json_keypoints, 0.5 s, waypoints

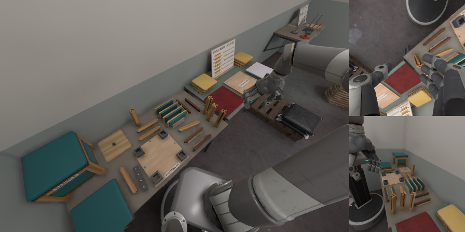R 596 -113 439, 0 0 -100, -26 97 0, 74, tips 0 -50 176, 30 47 178, 0 47 178, -30 47 178. Base. Head 19 55. Camera 8 179 962, 55 18 -81, 32 -95 0
{"arm": {"points": [596.0, -113.1, 558.6, 607.6, -158.6, 438.6, 583.5, -67.9, 438.6], "thumb": [0.0, -49.7, 175.7], "index": [30.3, 47.5, 177.8], "middle": [0.0, 47.5, 177.8], "ring": [-30.3, 47.5, 177.8]}, "base": [0.0, 0.0, 0.000], "head": [0.324, 0.953]}

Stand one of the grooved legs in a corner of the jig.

{"arm": {"points": [712.0, 29.5, 483.4, 729.0, -14.9, 363.6, 695.1, 73.3, 363.3], "thumb": [0.0, -50.0, 175.5], "index": [30.3, 47.3, 177.6], "middle": [0.0, 47.3, 177.6], "ring": [-30.3, 47.3, 177.6]}, "base": [0.2, 0.0, 0.000]}
